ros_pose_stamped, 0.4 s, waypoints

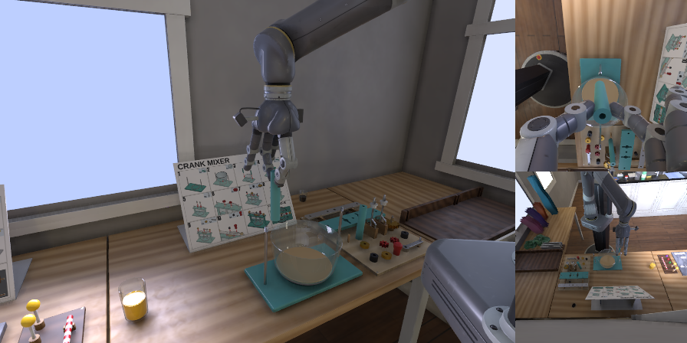R 301 456 1123, 0 0 -100, 87 50 0, 17, tips 0 -20 175, 30 102 174, 0 20 177, -30 100 174. Base. Camera -318 446 1342, 94 8 -32, 9 -100 1
pose: {position: {x: 0.3007, y: 0.4561, z: 1.1232}, orientation: {x: 0.502, y: 0.865, z: -0.001, w: 0.002}}
gripper: {position: 0.0167}
thumb: {thumb_x: 0.0000, thumb_y: -0.0200, thumb_z: 0.1750}
index: {index_x: 0.0303, index_y: 0.1018, index_z: 0.1741}
middle: {middle_x: 0.0000, middle_y: 0.0200, middle_z: 0.1770}
ring: {ring_x: -0.0303, ring_y: 0.1000, ring_z: 0.1745}
base: {forward: 0.0000, left: 0.0000, turn_left: 0.000}

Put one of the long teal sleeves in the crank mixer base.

pose: {position: {x: 0.2834, y: 0.4750, z: 1.1125}, orientation: {x: 0.499, y: 0.867, z: 0.016, w: 0.012}}
gripper: {position: 0.0027}
thumb: {thumb_x: 0.0000, thumb_y: 0.0026, thumb_z: 0.1648}
index: {index_x: 0.0303, index_y: 0.1077, index_z: 0.1697}
middle: {middle_x: 0.0000, middle_y: -0.0159, middle_z: 0.1590}
ring: {ring_x: -0.0303, ring_y: 0.0996, ring_z: 0.1747}
base: {forward: 0.0002, left: 0.0000, turn_left: 0.000}
